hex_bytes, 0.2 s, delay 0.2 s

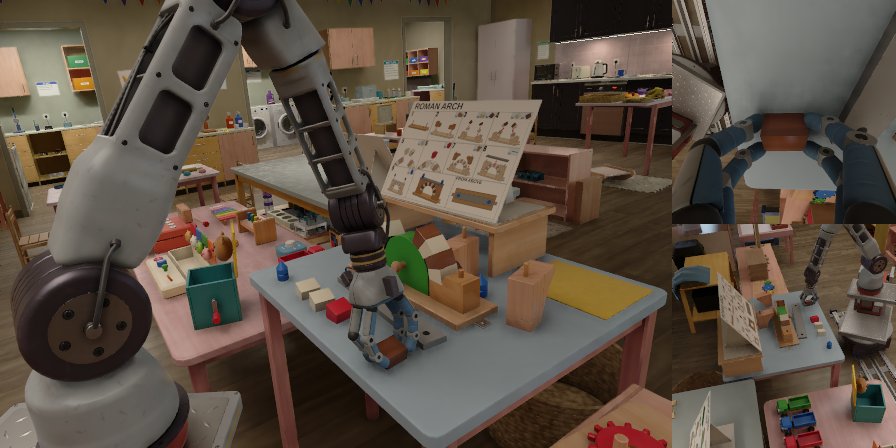R 54 450 652, 15 97 -19, 80 0 61, 43, tips 18 -29 146, 18 30 147, -18 30 146, -18 -29 146. Base. Camera 472, -3 31 95, 100 9 0

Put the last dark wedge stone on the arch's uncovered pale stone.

7BE80B6FA8098407FEC8F800800800800800800800800800800800800800800800
